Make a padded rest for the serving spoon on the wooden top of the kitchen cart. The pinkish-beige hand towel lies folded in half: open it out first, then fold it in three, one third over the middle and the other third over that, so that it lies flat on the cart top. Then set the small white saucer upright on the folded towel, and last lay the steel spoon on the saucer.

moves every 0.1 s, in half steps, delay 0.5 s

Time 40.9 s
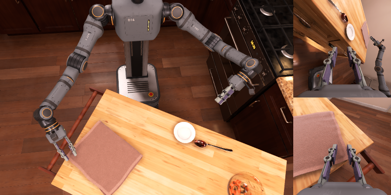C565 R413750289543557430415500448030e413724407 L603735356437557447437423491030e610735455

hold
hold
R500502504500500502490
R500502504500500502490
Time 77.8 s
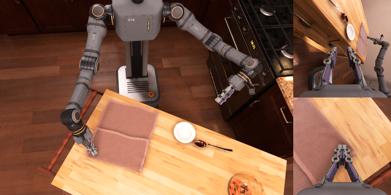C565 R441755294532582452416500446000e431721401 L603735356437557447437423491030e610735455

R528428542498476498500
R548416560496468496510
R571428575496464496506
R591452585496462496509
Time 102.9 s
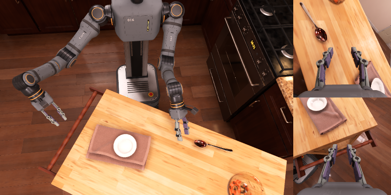C565 R402729327543578455428501431029e396729419 L553738310529564429435459436058e538742420

L544528498500464498500
L530522502500474500500
hold
L508504504500494500500
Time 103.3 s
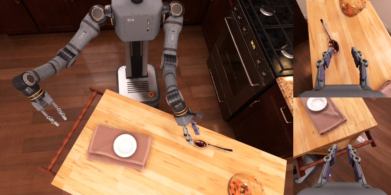C565 R402729327543578455428501431029e396729419 L566740308552565444445475420058e540732415

hold
hold
hold
L510510500
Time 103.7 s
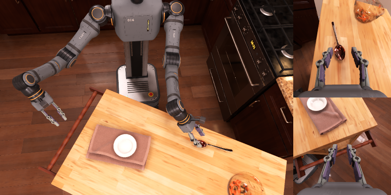C565 R402729327543578455428501431029e396729419 L573745307563564456461477411058e542724412

L516524496
L518532494
L514534496498502502500
L508532500
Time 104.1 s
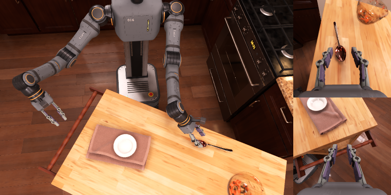C565 R402729327543578455428501431029e396729419 L573745307563564457463477410058e542723412

L502532504498500502460
L500520506500500500460
L500512508500500500460
L500502508500500500460
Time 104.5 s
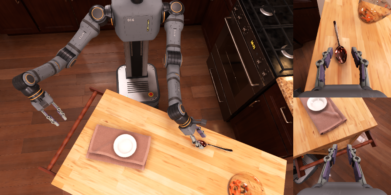C565 R402729327543578455428501431029e396729419 L576750305563564457462477410058e544722411

L500500506500500500460
L500500506500500500490
L500500506500500500490
L502500506500500500490
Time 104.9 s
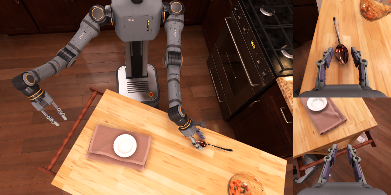C565 R402729327544578455428501431029e396729419 L576754305563564456462476411043e544723412

hold
hold
hold
hold
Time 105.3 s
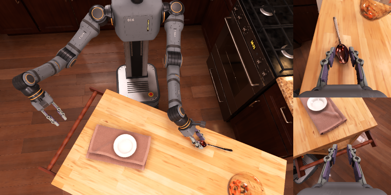C565 R402729327543578455428501431029e396729419 L575754305563564456462476411042e544723412

L500482508502510504500
L498464510504520504500
L492440512504532506500
L484426514506540504500
L468430512508544504500
L456442510510546500500
L442460506510548498500
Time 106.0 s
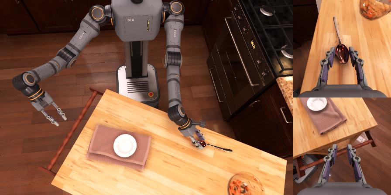C565 R402729327544578455428501431029e396729419 L575752305560565454459477412042e544727413

L432474503508548498500
L426486503508548498500
L424492503508548496500
L424496503508550496500
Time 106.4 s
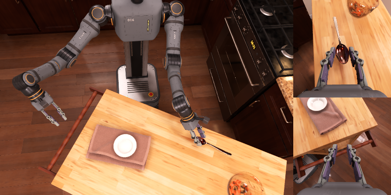C565 R402729327544578455428501431029e396729419 L571742307547569445440479423042e544732415

L424498503508550496500
L424496501506550496500
L422496503506550494500
L422496503504550494500
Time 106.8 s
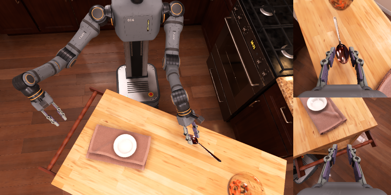C565 R402729327544578455428501431029e396729419 L559739307532571438422483440042e542735416

L422496503504548494500
L422498503504548494500
L422498503504548494500
L422498503502550492500
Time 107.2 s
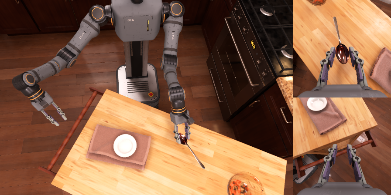C565 R402729327543578455428501431029e396729419 L547739307517573434408488464042e539736417

L422496503500550492500
L422496503500550494500
L422496503500550494500
L424496503498550494500
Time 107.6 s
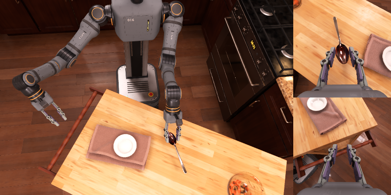C565 R402729327543578455428501431029e396729419 L532739307500575433401493493042e537735417

L422496505498550494500
L422496505496550494500
L420496505496548494500
L420498505496548494500
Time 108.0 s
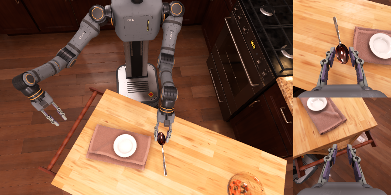C565 R402729327543578455428501431029e396729419 L521738307486575435401497517042e534733416

L416496505494548496500
L412500505494548500500
L412504505492544502500
L422512505492536504500
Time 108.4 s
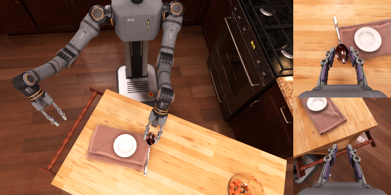C565 R402729327543578455428501431029e396729419 L506738307470575441411501546042e533729415

L438522505494528504500
L458528506494518504500
L474528506496512504500
L486526506
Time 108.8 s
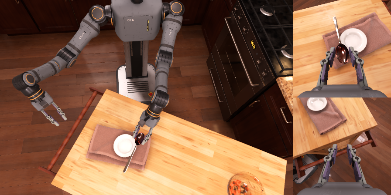C565 R402729327543578455428501431029e396729419 L494739307458574448424504565042e531723414

L494522506
L498514506
hold
hold
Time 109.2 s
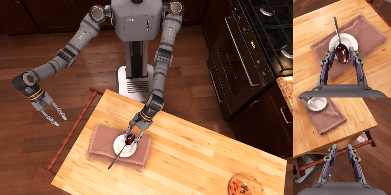C565 R402729327543578455428501431029e396729419 L485743307450572451433505574042e530721413

hold
hold
hold
hold
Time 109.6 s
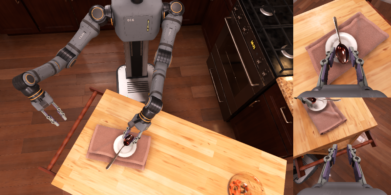C565 R402729327544578455428501431029e396729419 L484746308449571452434504575042e529723414

L504496506
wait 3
L502498506500500500510
L502498504500500500508
hold
hold
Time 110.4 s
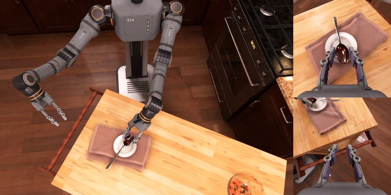C565 R402729327543578455428501431029e396729419 L484746308449571451434504575042e529723414

hold
hold
hold
hold
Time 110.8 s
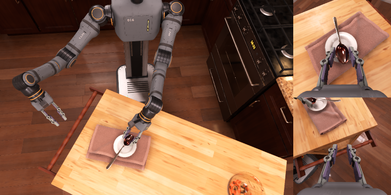C565 R402729327543578455428501431029e396729419 L484746308449571452434504575050e529723414

L502492506
L508472510500504500500
L516446518502508498507
L536424534504508498500
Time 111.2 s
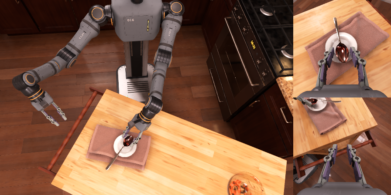C565 R402729327543578455428501431029e396729419 L484746308449571452434504575050e529723414

L554414554508506498520
L573422573508502498500
L587438587508498498512
L595454593508496498500
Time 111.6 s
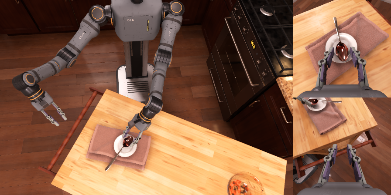C565 R402729327544578455428501431029e396729419 L484744308449571452435504576050e530722414

L595466593508496500500
L583476581
L565484565
L542490542
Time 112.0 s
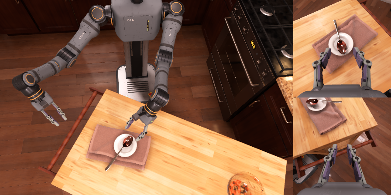C565 R402729327544578455428501431029e396729419 L493732316449573456437503578072e532727414

hold
hold
L504498504
hold
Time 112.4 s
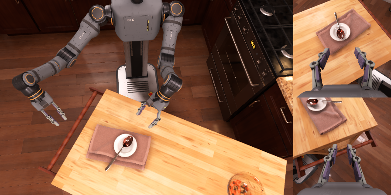C565 R402729327544578455428501431029e396729419 L508726331450575457435500576076e537736417

hold
hold
hold
L502498500
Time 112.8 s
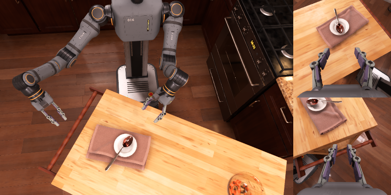C565 R402729327544578455428501431029e396729419 L510726333450575458435500576076e538738418

hold
hold
hold
hold
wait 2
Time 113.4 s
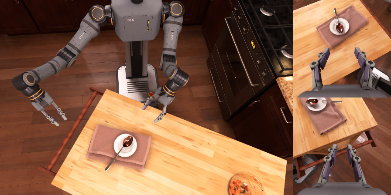C565 R402729327544578455428501431029e396729419 L511726333450575458435500576076e538737417

hold
hold
hold
hold
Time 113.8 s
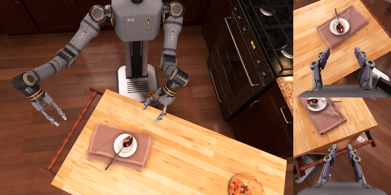C565 R402729327543578455428501431029e396729419 L511726333450575458435500576076e539737417

hold
hold
hold
hold
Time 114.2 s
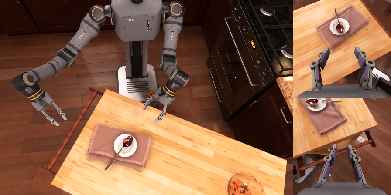C565 R402729327543578455428501431029e396729419 L511726333450575458435500576076e539737417

done
